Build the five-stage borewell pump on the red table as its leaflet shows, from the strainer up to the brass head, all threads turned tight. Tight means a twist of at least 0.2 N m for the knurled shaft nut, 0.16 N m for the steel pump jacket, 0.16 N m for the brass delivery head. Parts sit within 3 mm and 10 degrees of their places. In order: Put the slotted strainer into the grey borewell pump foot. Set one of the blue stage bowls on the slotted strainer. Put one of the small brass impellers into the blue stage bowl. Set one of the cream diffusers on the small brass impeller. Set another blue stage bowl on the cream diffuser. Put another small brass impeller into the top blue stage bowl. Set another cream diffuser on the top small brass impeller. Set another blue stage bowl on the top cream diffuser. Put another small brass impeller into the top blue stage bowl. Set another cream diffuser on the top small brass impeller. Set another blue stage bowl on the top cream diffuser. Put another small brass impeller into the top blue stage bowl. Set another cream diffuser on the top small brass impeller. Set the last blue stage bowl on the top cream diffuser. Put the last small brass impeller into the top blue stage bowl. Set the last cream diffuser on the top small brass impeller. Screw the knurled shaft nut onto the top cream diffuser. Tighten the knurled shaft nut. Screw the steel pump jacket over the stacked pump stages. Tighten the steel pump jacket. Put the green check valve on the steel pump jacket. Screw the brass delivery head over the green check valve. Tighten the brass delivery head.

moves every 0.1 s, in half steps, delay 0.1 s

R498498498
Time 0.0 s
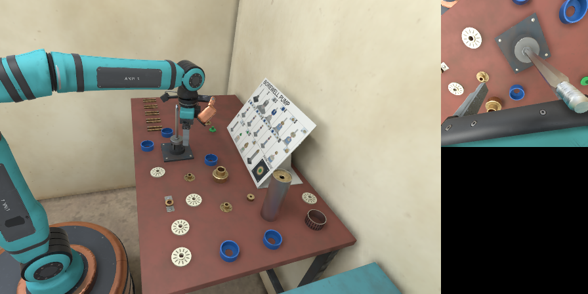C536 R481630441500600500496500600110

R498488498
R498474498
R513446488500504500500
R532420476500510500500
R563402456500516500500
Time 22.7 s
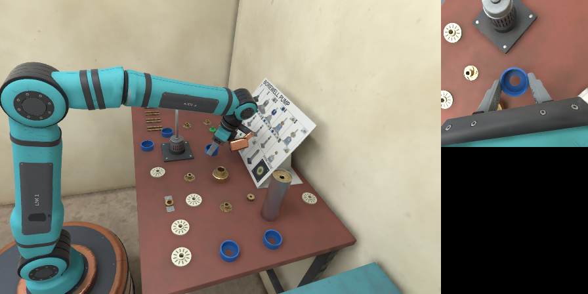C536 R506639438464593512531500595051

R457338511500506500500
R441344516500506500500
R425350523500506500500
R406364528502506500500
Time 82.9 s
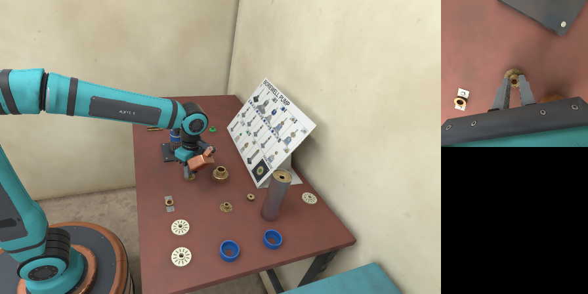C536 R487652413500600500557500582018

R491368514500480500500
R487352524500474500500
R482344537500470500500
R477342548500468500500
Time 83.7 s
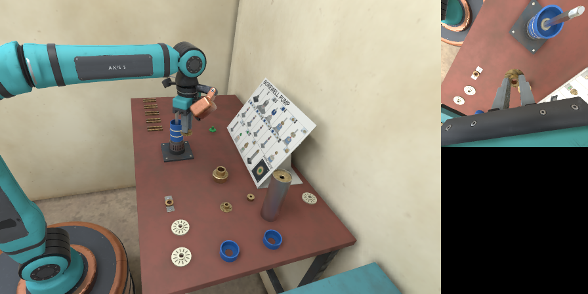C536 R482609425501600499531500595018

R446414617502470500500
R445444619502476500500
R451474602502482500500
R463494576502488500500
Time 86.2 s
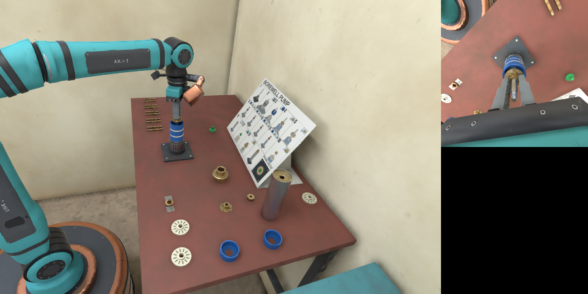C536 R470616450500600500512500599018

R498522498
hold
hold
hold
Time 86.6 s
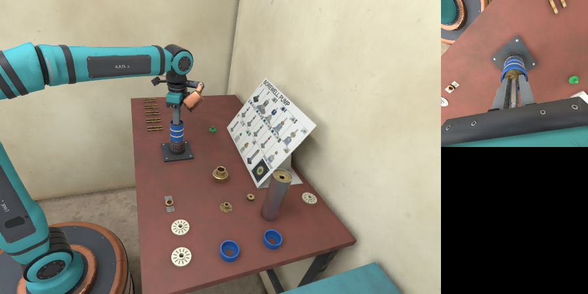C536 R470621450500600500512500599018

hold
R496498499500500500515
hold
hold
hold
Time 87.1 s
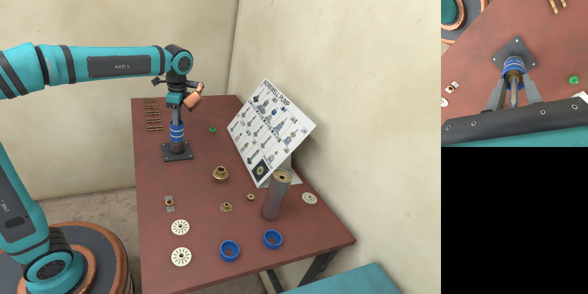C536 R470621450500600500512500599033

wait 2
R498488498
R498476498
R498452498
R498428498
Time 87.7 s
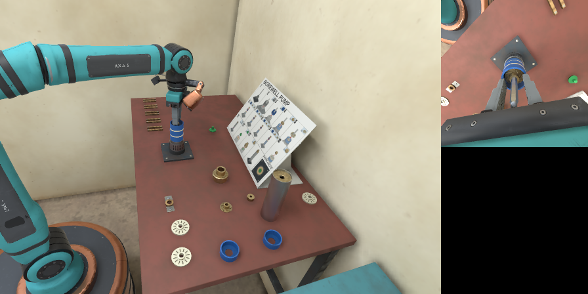C536 R470620450500600500512500599033

R498400498
R500386492
R506394456
R511420414500502500500
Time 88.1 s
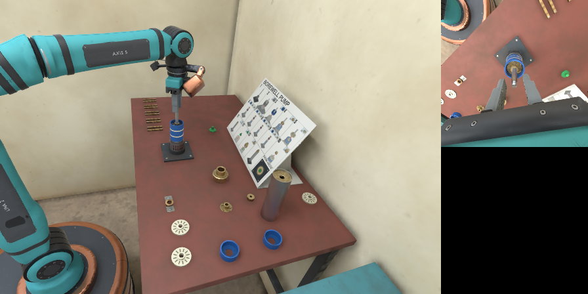C536 R470605450500600500512500599033

R518462373500506500500
R521502349500508500503
R521532339500508500500
R523552337498508500510
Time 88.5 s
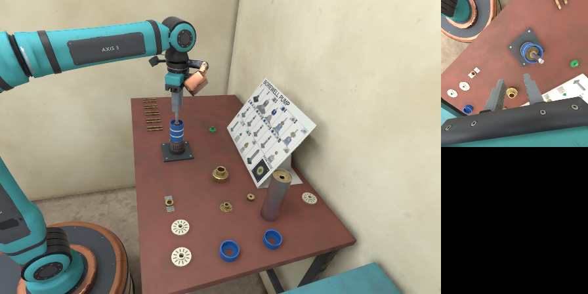C536 R473599432500600501515499599036

R521562337498510500500
R523572339498510500515
R523576341498510500500
R522582345498510498511
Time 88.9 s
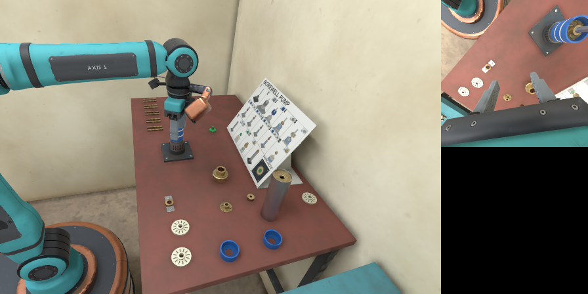C536 R478609407499600501519499598061

R521584347498510498500
R521590349498510498500
R520594351498510500500
R519600357498508500500
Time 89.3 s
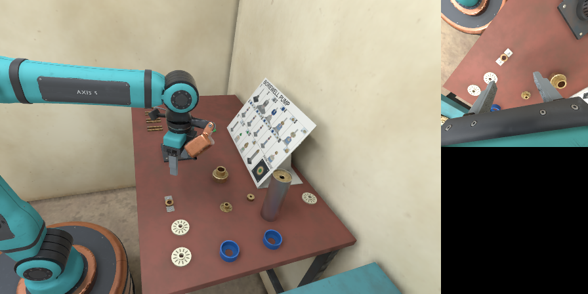C536 R482622384500600501525499597072

R517604367496508499500
R516604383496506499503
R511592412
R506572444
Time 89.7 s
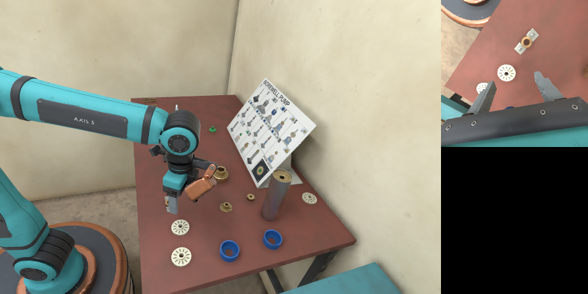C536 R485637364500600501529499596075

R502546472498502500500
hold
R499508496
hold
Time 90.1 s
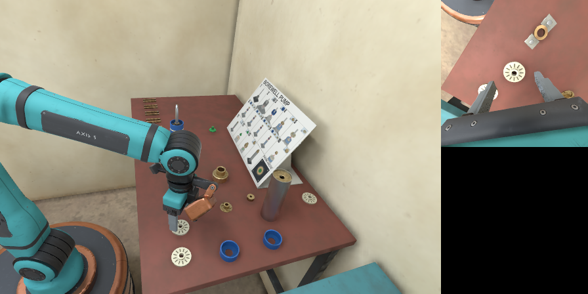C536 R486645358499600500530500596075

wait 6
R498498502
hold
hold
R500512502
R500528500
R500548500
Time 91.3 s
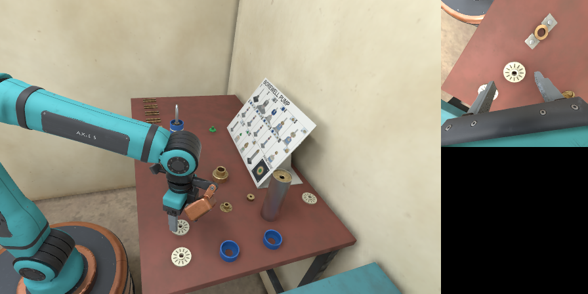C536 R486645358500600500530500595075

R498558500
R498552500
R498540500
R498522500
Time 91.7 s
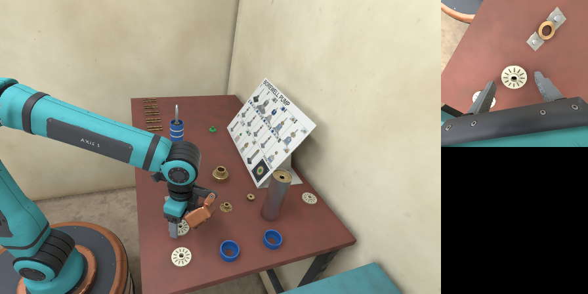C536 R486654358499600500530500595075

hold
hold
hold
R498498500500500498471
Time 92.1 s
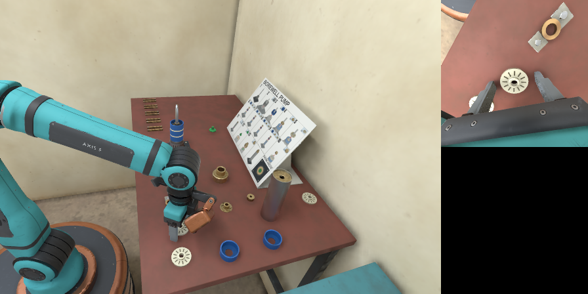C536 R486657358500600500530500595075

hold
hold
hold
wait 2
R498482502
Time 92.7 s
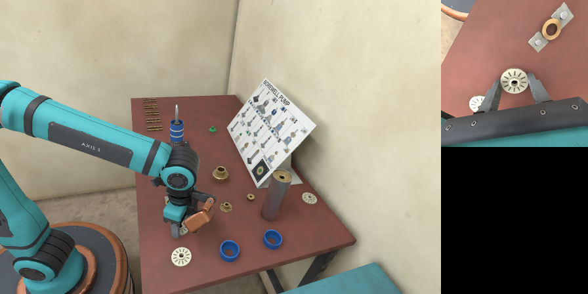C536 R486657358500600500530500595050

R498462508
R494430527
R490402553
R484384584
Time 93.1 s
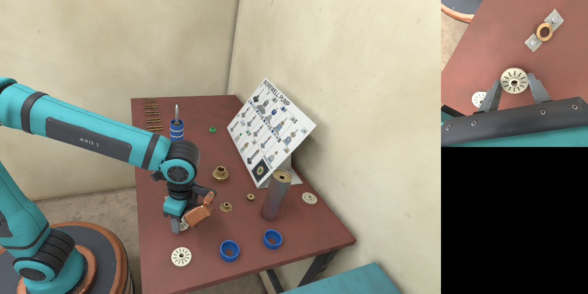C536 R486651360500600500530500595050

R480378608
R478380628
R476386638
R475392644
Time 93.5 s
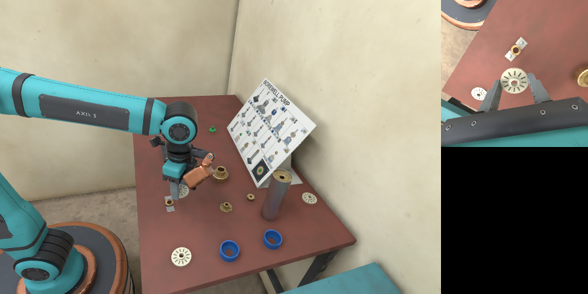C536 R483632376501600499530500595050

R474396648
R473400650
R472404654
R472410656
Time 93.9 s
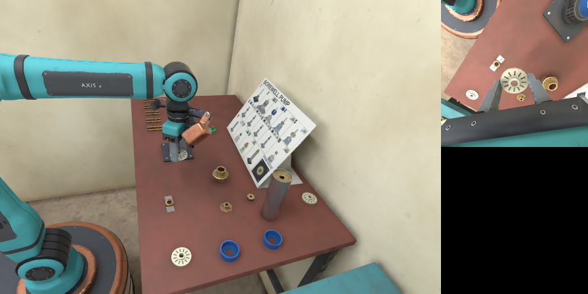C536 R479616399501600499530500595050

R472414658
R471418660
R473424662
R472438664
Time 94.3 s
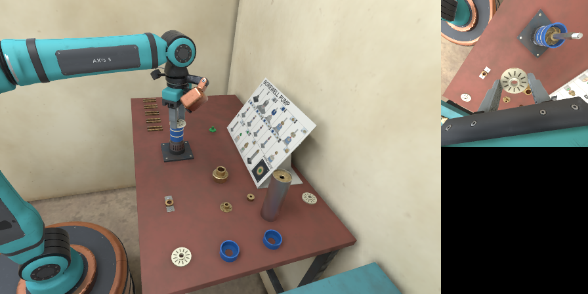C536 R475603423501600499530500595050

R474454656
R477482624
R483504586
R490512545
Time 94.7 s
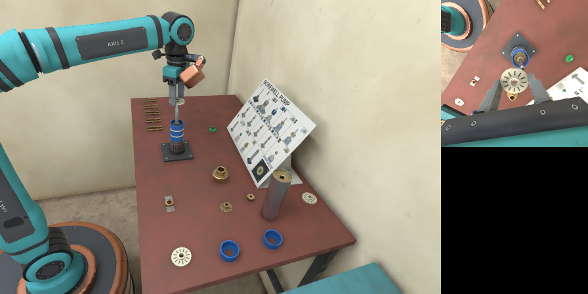C536 R471596446501600499530501595050

R496510520
hold
hold
hold
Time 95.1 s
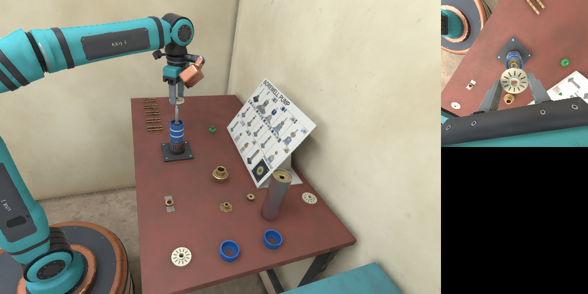C536 R470598450500600500530500595050

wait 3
R497498495
hold
hold
R498496498
hold
hold
R498508498
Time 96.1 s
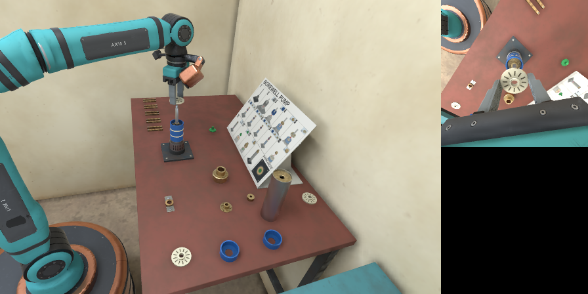C536 R470598450500600500530500595050

R497518497
R497526497
R497526497
R498526498
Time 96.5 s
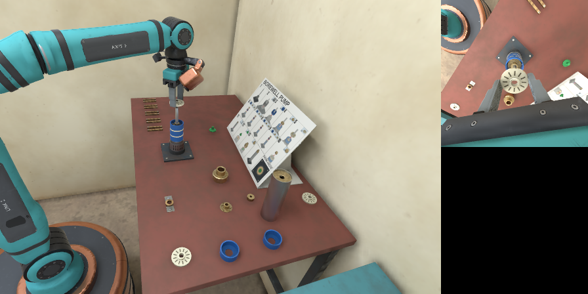C536 R470601450500600500530500595050

R498526498
R498528498
R498530500
R498542500
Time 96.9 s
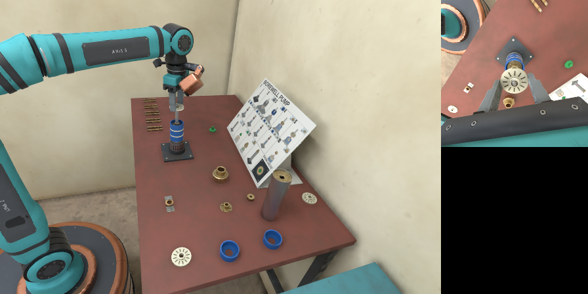C536 R470606450500600500530500595050

R498556500
R498564498
R497564497
R498550498
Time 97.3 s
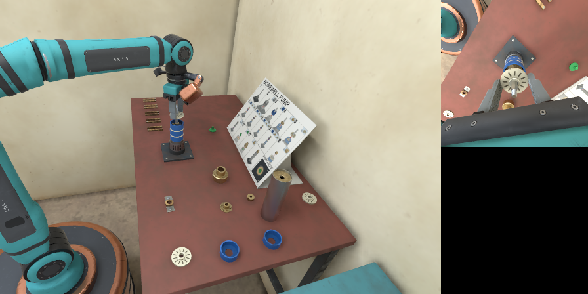C536 R470614450500600500530500595050

R497536497
R498520498
hold
hold
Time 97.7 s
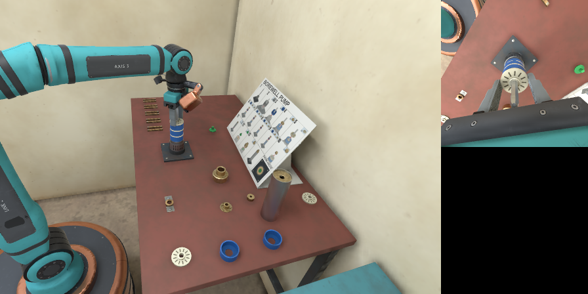C536 R470621450500600500530500595050

hold
hold
R498498500500500500516
hold
hold
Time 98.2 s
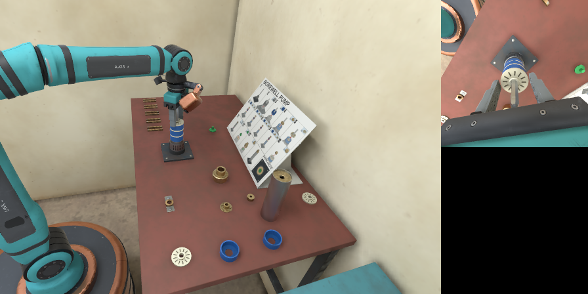C536 R470621450500600500530500595065

hold
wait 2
R498482498
R504466493
R526444475
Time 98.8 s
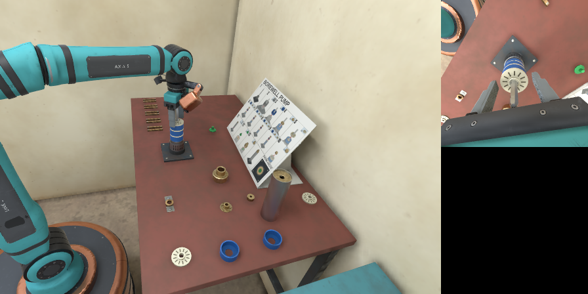C536 R470620450500600500530500595066

R553434452
R585442422
R604456398
R612476379
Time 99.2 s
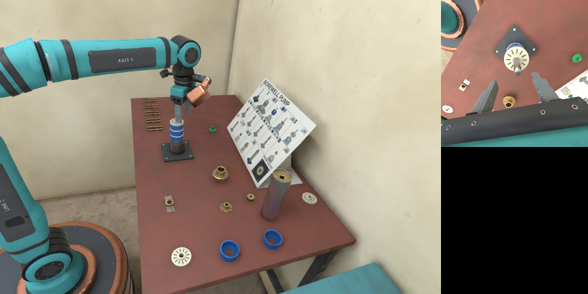C536 R479611443500600500530500595066

R611492369
R605504359
R600514354498500500503
R590522350
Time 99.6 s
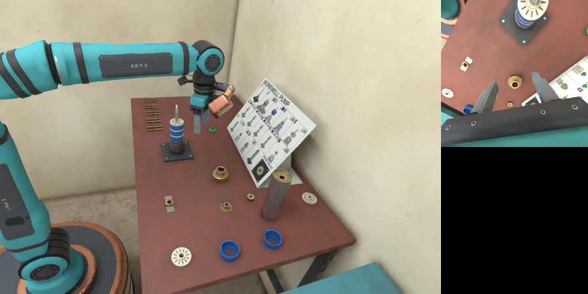C536 R496610424500600501530500595068

R583528346
R575534344
R568538341498500498504
R558542339
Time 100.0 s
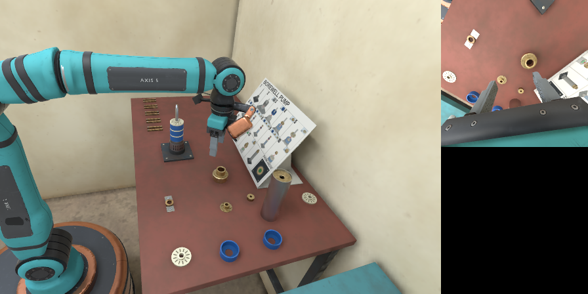C536 R510615400499600501530500595073

R550546337
R540552335
R534556335
R526562336
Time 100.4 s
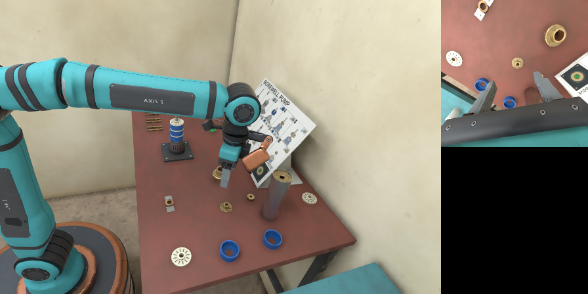C536 R519622376500600501530499595073

R517568340
R508576350
R501582365
R498576399
